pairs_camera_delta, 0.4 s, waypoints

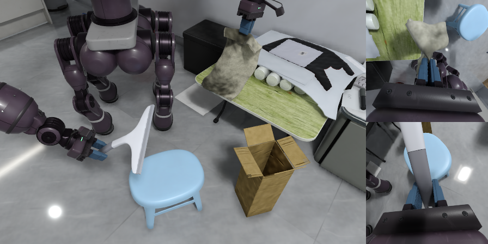R -271 103 841, 77 43 47, -7 79 -61, 26. L 237 -349 939, -15 78 61, -72 34 -61, 4. Camera 1053, -1 -69 -72

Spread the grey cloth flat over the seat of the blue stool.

R: position x=-78 y=-8 z=-56 rotation rx=-1.6 ry=+2.4 rz=-13.9 grip=-26 | L: position x=-24 y=+30 z=-89 rotation rx=-1.5 ry=+4.5 rz=+7.2 grip=-4
